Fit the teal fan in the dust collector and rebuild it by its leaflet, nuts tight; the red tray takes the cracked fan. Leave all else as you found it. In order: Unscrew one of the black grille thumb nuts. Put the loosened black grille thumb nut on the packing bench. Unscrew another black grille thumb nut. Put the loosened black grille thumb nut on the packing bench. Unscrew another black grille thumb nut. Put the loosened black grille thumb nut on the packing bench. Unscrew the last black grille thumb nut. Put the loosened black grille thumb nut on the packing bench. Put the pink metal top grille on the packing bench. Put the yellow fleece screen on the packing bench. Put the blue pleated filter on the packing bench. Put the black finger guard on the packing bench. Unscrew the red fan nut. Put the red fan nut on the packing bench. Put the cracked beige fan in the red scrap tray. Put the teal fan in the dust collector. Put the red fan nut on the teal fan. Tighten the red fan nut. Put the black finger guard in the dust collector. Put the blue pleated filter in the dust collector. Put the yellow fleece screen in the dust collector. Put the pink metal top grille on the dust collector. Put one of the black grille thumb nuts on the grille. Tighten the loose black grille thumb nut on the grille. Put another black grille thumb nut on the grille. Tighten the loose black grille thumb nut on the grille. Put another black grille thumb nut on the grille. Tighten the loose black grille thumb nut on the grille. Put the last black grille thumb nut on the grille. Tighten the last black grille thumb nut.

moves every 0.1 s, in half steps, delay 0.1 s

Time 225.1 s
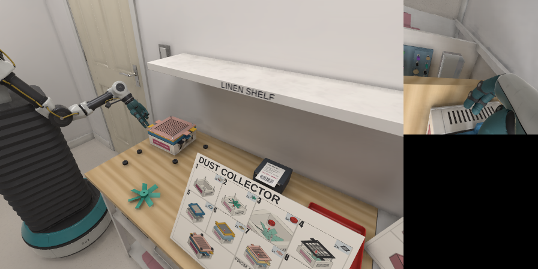C534 R424638489563541434509580559037t515521624i524574625m506573625r490541566l479539560e329614469

R518490514479460519500t500502501i500496501m500496501r500500501l500500501
R517490511479460519500t500503500m500496500
R516494509479460519500t500503500i500496500m500495500
R517494507477458519500t500504500i500494500m500495500
R517496505477460519500i500494499m500495500l500500499
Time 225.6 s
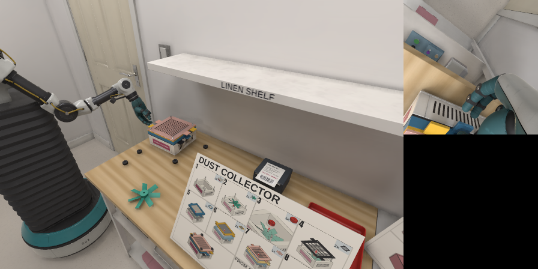C534 R430636493577542452476589539025t515527624i524568626m506566625r490540566l479539560e335610473

R518496503480462517500t500504500i500495500m500497500
R510496502488476512500t500503499i500498499m500498499
R502496501496490505500t501511497i499495499m500495498r500500498l501501498
Rt500503499i500498499m500498499r500500499l501500500
Rt501510497i499495498m500495498r500500498l500500499
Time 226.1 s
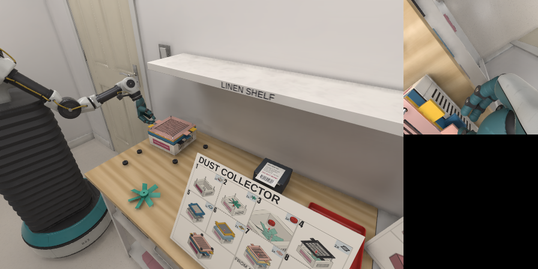C534 R434636495582546467458589517012t516533623i524561625m506561624r490540566l478539559e339606474

Rt499494502i500503501m500502502r500500501l500500501
R506496496t500502500i500499500m500499500r499500500l500500499
R517496490501502498500t499493503i501504502m500504502r500500501l500500501
R526492485r500500501
R523492486
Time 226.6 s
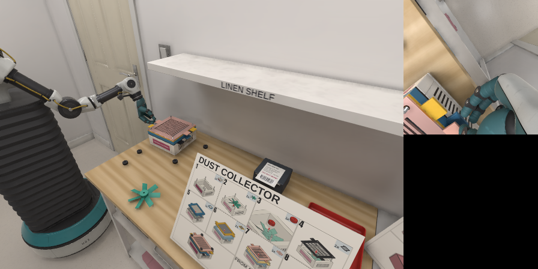C534 R435636494582545466458589518008t516536623i523559625m506559624r490540565l479539558e340606474

R520490489t500498500
R516488492498500499500
R511486494
hold
R498494499
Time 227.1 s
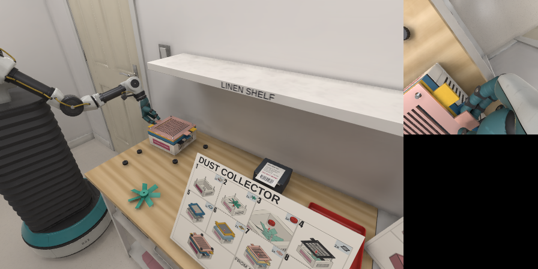C534 R441635491583545466459589517016t515532624i524562626m506562626r490540566l478539559e344603473

Rt500501499i500498499m500499499
Rt501508498i499495498m500496498r500500499l501500499
R498496499t501516495i498491497m500492496r500500497l501500497
Rt502523491i498488496m499488495
Rt502519492i498490497r500500497
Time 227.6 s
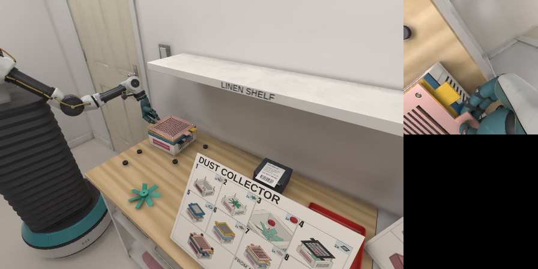C534 R441635491583545466459589517002t516541622i523558624m506558623r490540564l479539558e344603473

Rt502515494i499491497r500500497l501500498
Rl501501498
Rt502515494i499490496m500491496r500500497l501501498
Ri498489496m500490496r500500497l500500498
Rt502516493l500500498
Rr500501497l500500498
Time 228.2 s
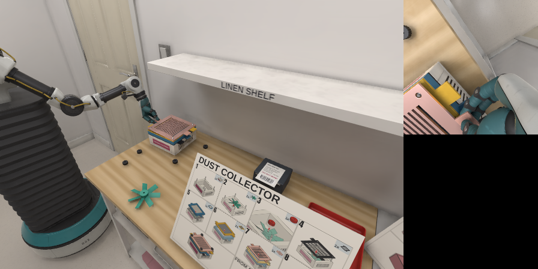C534 R441634491583545466459589517000t516543622i523557624m506557624r490540560l479540554e344603473

hold
hold
Rr499501499l500501499
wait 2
R496494500493500486500r500501499l500501499
R496494500486500472500
R496494500482500466500
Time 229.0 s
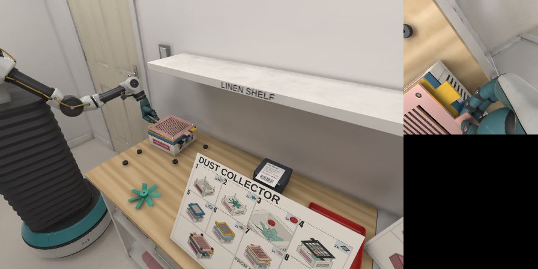C534 R441634491585539464464592514000t516543622i523556624m507556624r490542556l478541551e343603473

R496492500482500466500
R496494500482498464500
R497496501482498464500
R498494499481498464500
R498492499480498465500
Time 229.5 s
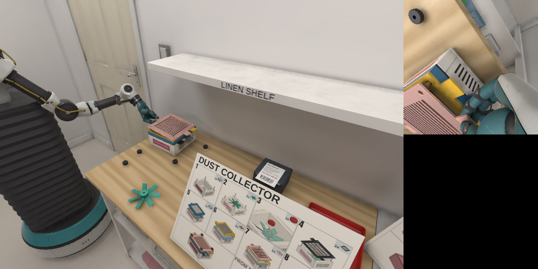C534 R441632491592506461493600499000t516541622i523556624m506555623r490542556l478542551e334609474

R498494499480498465500
R498492499481498464500t502519492i499491497m499494498r500501500
R498490499481496464500
R498486499482496466500
R498478499486496472500t501522490i499493497
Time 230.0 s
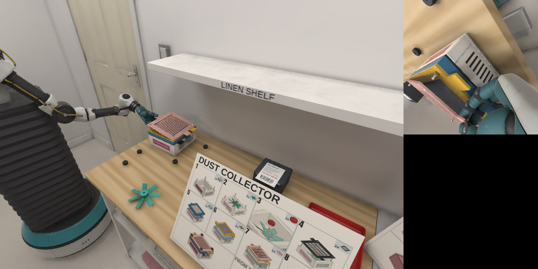C534 R441630491589472465523596482001t516539624i523555624m506555623r490543556l478542551e330612473

R498472499490498478500
R498478499494498489500
hold
R498492499
R498492499499500497500
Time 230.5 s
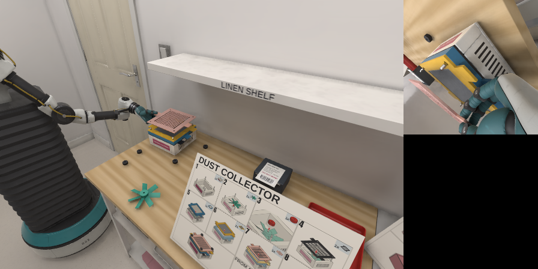C534 R441626491586460468534591477001t516539623i523555624m506555623r490543556l478542551e330613471

hold
hold
R496496500499500497500
R493494497
R480484481
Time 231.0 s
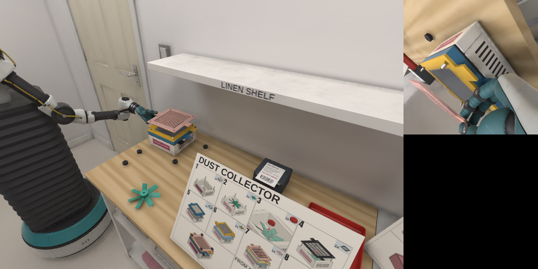C534 R441626491586459468535591477001t516539623i523555624m506555623r490543556l478542551e330612471

R463474463499498497500
R446470447
R437472439498498499500
R435478434498498499500
R435486434499496497500
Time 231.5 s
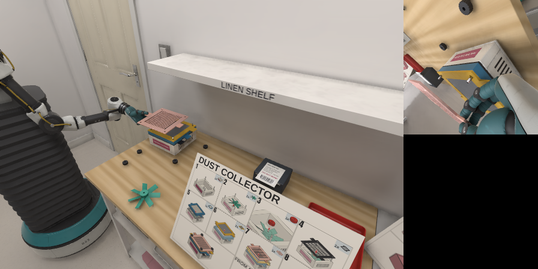C534 R430621480586460470535591478001t516539623i523555624m506555624r490543556l478542551e321619459

R435494434
R435500434499498497500t500522489m500495497
R436506434499498497500
R436512434499496497500
R441522434499496497500
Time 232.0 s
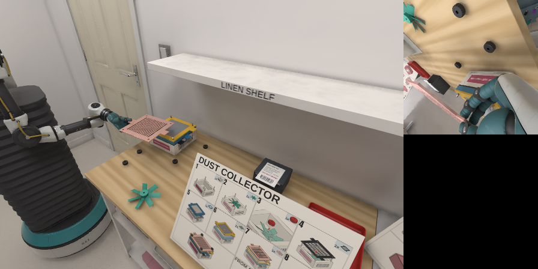C534 R414622462587460473535591479001t516540623i523555624m506556623r490543556l478542551e306622437

R446532436498496499500
R460546444498496499500
R476558453498496499500
R495562470500496500500
R509554489501498503500
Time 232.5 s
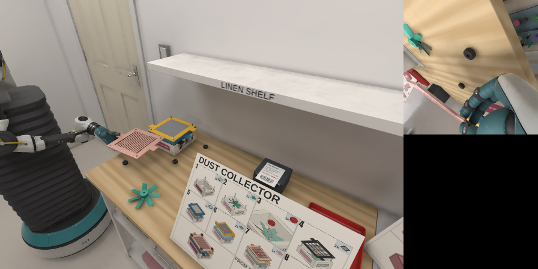C534 R403634448589460476536591480001t516540623i523555624m506556623r490543556l478542551e296617418

R509540499505500513500
R503528503509502525500
R498518504511502535500
R498512504514502538500
R498508504515504541500
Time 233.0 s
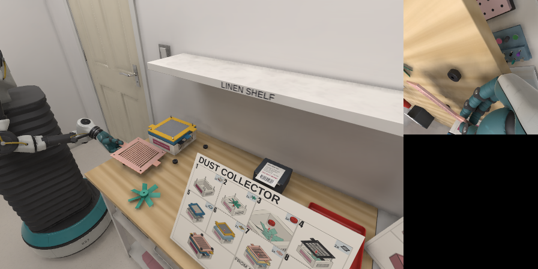C534 R405644447595481474516598487001t516540623i523555624m506556623r490543556l478542551e297617419

R498508504517504542500
R498508506516504544500
R498508504516502544500
R498506504516502544500t500519491i498491497m500494498
R499506502516502544500
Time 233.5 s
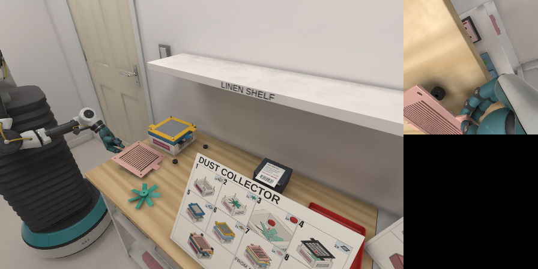C534 R404649447594522472478598502000t516542622i524556624m506556623r490543556l478542551e305615415

R499508502516502544500
R501508503516502544500t500517492i498490496m499492496
R502510501515502541500
R502512501514502538500t500515493
R500508500509502525500t500513494
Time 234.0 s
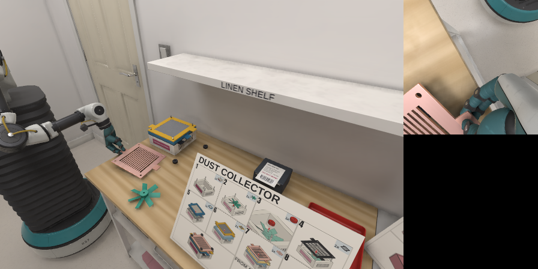C534 R404653448578558477444582515000t515544621i523557625m506558625r490543556l478542551e322605407

R499502502505500513500t500510496i499492497m500493497
Rt500503499i500497499m500498499
R497498501t500499500i500501500m500501500
Rt500497500i500503500m500503500
R500498500
hold
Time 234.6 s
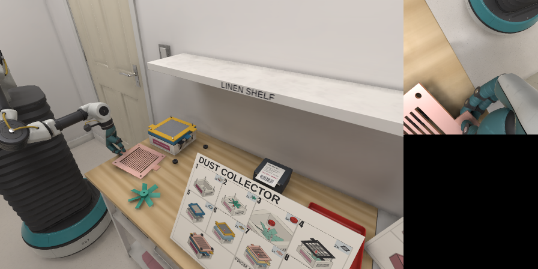C534 R404654448573565479437576518003t515542621i524560625m506559625r490543556l478542551e327601405

Rt500495501i500503500m500504500r500499501l500499501
Rt500491502i500503500r500500503
Rt500488503i500503500r500499504l501498505
Rt500492502m500503501r500499503l500499504
Rm500504501r500498506l500499503
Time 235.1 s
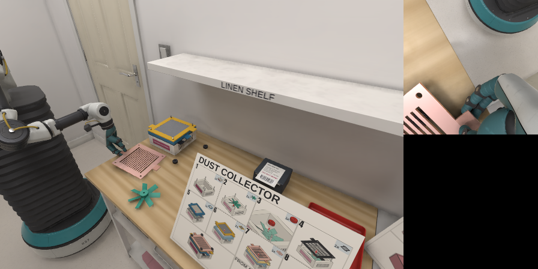C534 R404654448573565479437576518015t515533623i524564625m507562624r490543559l478540552e327601405

Rl500499505
Rm500505501r500499505
hold
hold
R479498509
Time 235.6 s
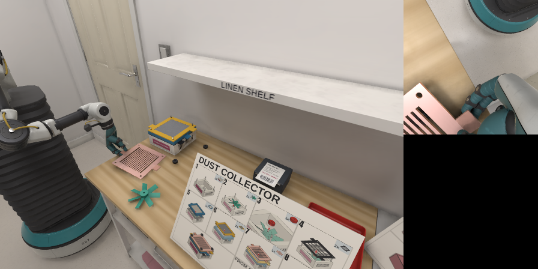C534 R404654448573565479437576518020t515529624i524564625m506563625r490540565l478539559e328600405

R460496513m499505502
R447490519m499505502
R449482524499502497500t500501500m500501500
R471470544496504490500m501498499
R497462564493508482500t500501500
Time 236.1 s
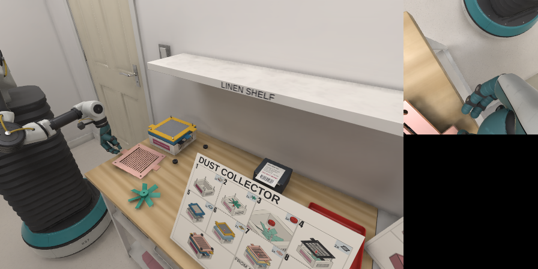C534 R395653451573565479438576518022t515529624i524564625m506568626r490540566l478539559e322603404

R522456581489512474500t500506499i500498500m500496499r500500499l501501499
R539454588487516469500t500499500i500501500m500499500r500500501l501500500
R556454589487518464500t500507498i500497499m500496498r500500499l500500499
R571456584484518461500t500498500i500501500m500501500r500500501l500500501
R582466573483518458500t500506498i500497499m500497499r500500499l500500499
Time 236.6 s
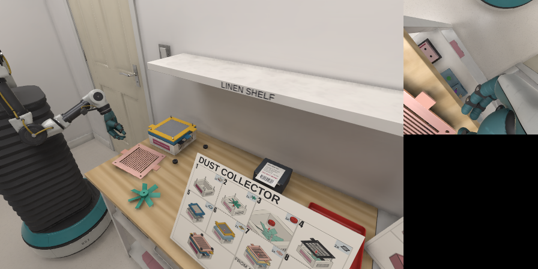C534 R400643467581548467455588518017t515532624i524564625m506564625r490540566l479539559e314621442

R587476562483518458500t500497501i500499501m500499501r500500501l500500501
R581488549483518458500t500504500i500498500m500498500r500500499l500500499
R570498540483516458500t500497502i500500501m500499501r500500501l500500501
R548510531485516459500t500505499i500498499m500497499r500500499l500500499
R529518525486514462500t500498500i500501500m500500501r500500501l500500501
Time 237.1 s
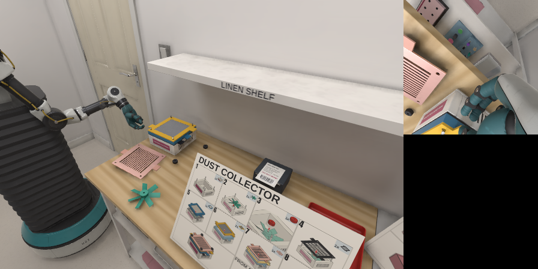C534 R422636483584508447495600507012t515535624i524561625m506562625r490540565l479539559e321617468

R511514515491508475500t500498500i500500501
Rt500496501i500501501
R500498500
hold
hold
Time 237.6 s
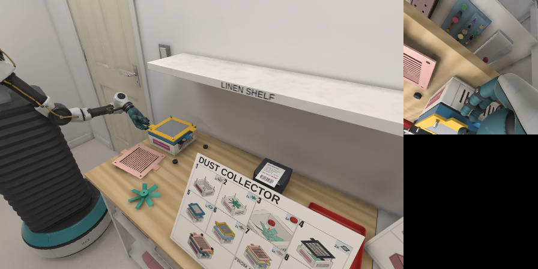C534 R426638487580490441513599500014t515532624i524562626m506561626r490540566l478539560e323615474

R510498491496500494500
R522500483494500489500
R526502480492498488500
R522500483493498491500
R517500485493500491500
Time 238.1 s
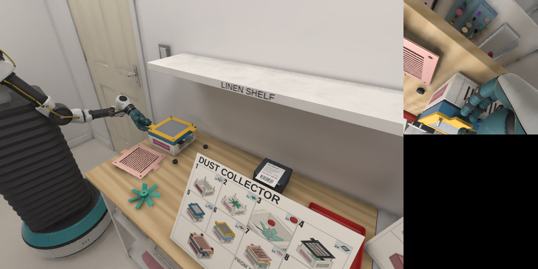C534 R429639485580484441518598497015t515532624i524562626m506562626r490540566l478539560e326614472

R515498489493500491500
R508498492496500494500
hold
hold
Rt500501500i500499500m500499500
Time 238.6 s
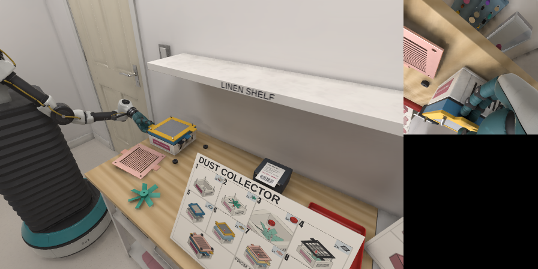C534 R433639482578476443524597493015t515532624i524562626m506562626r490540566l478539560e329613472

Rt500506499i500496499m500496499r500500499l501500499
Rt500503500i500498500m500498500l501500500
Rt501508498i499496499m500496498l500500499
Rt500501500i500498500m500498500l500500501
Rt500504499i500497499m500497499l500500499
Rt501511496i499495498m499494498r500500497l500501498
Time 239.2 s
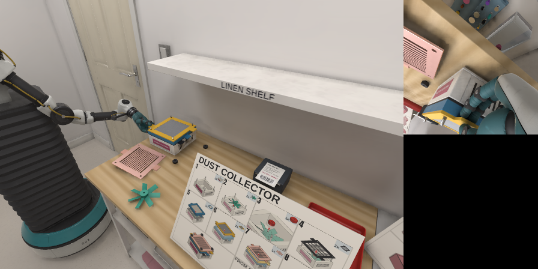C534 R433639482578476443524597493005t516537623i523557625m507557624r490540566l479539559e328613472

Rt502519493i498492497m499491496l501500497
Rt502518493m499491496r500500497l501500497
Rt502518493i499493498r500500497l501501498
Rm500491496l501500498
Ri499492497r500500497l500500498
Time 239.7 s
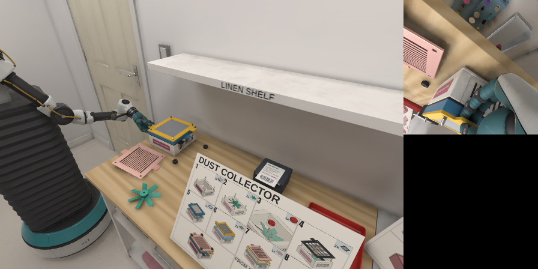C534 R433639482578476443524597493001t515539623i523555624m506556624r490540561l479540556e328613472

Rt502519493m499490496r500500497l500500498
hold
Rt502519492r499501498l500501498
hold
hold
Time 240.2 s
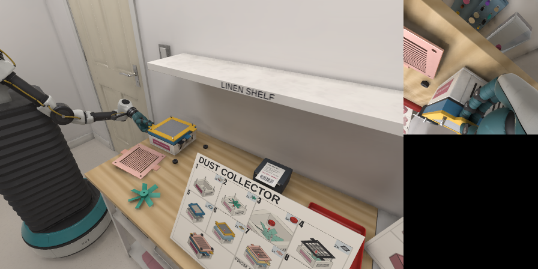C534 R433639482578476443524597493001t515539623i523554624m505556625r490540558l479540553e328613472

R500490500496502488500m500490495r500501498l500501499
R500480500496502479500
R500470500497500481500
R498464499r500502499l500501499
R496464498
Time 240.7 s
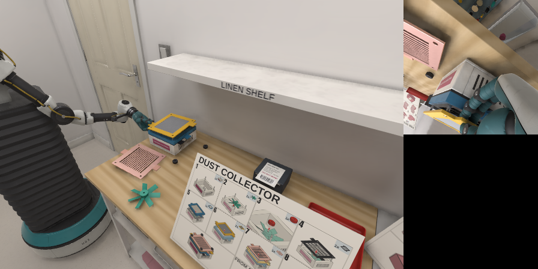C534 R434635482575467443534594491001t515539623i523554624m506555625r490542556l478541552e329613471

R496466500
R497478501
R497488501
hold
hold
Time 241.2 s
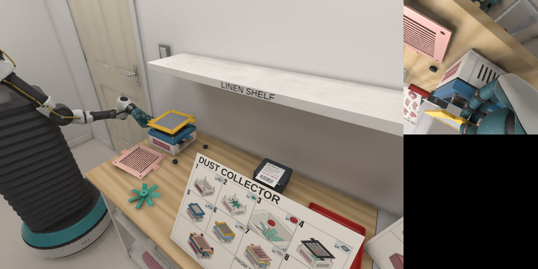C534 R433630482575467443534594491001t515539623i523554624m506555625r490543556l478542551e328614471

R478488480
R459478459500500500500
R445476440
R442476432500498500500
R438482426
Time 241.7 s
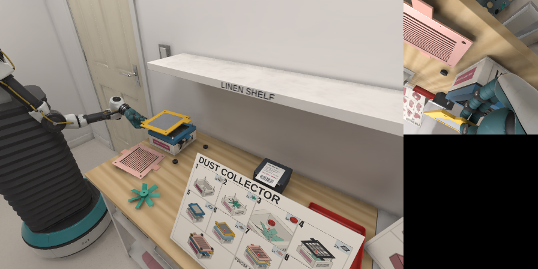C534 R425627473576468443533594491001t515539623i523554624m506555625r490543556l478542551e322618462

R438488426498498499500
R442494426497498501500
R443502424499498502500
R445510425500498500500
R447518426500498500500
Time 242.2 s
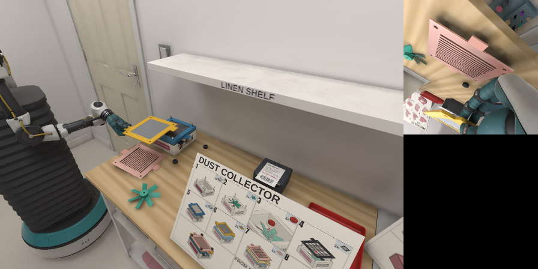C534 R411627453578469446531595492001t515539623i523554624m506555625r490543556l478542551e308622440

R449528431499498502500
R452538439499496502500
R458544456
R467546475501498503500
R481544494504498510500
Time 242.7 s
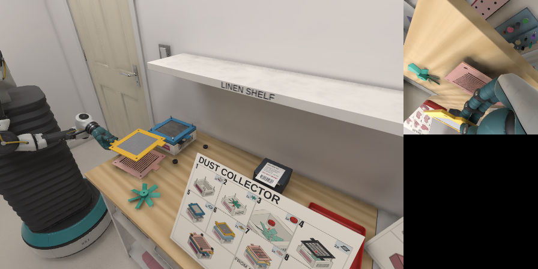C534 R399636438580470448530595493001t515539623i523554624m506555625r490543556l478542551e297618419

R491542501510498522500
R497530501515498532500
R497516501519496538500
R498510504519496543500
R498508504521498543500
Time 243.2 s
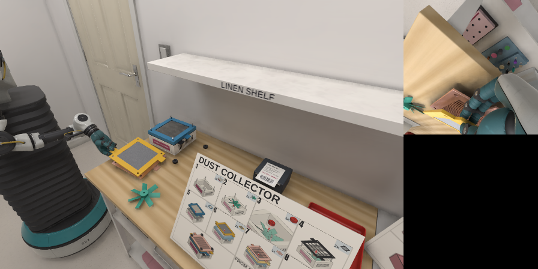C534 R397646437586497448506600505001t515539623i523554624m506555625r490543556l478542551e296616416

R498508504521498543500
R498508504521498543500
R498508504521498543500
R501508503521500543500t501516493
R502510501519500543500
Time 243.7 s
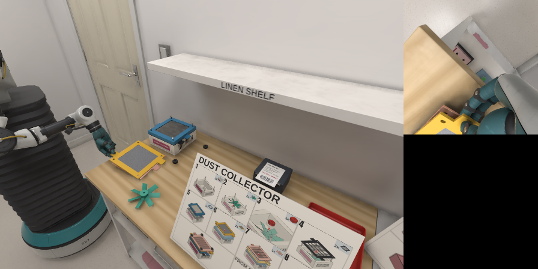C534 R396650438580539454468592522000t515541622i523556625m506556625r490543556l478542551e310608405

R502510501518500540500t501511496i499492497m500491495
R499506502511500526500t500503499i500497499m500497498
Rt500498501i500500499m500501500
Rt500497500i499501499m499501499
R499496502t500498500i499499499
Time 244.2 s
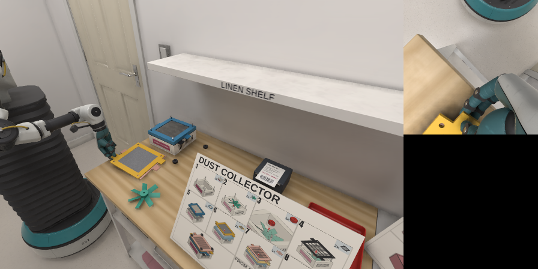C534 R396653438569560459449580530002t516541622i524558625m506558626r490543556l478542551e324596397

Rt500497500i499501500m500501499
Rt500497500i500502500m500502500
Rt500497500m500503500
Rt500495501i500504500m500505500r500499501l500499501
R499496502t500494501i500504500r500499502l501498504
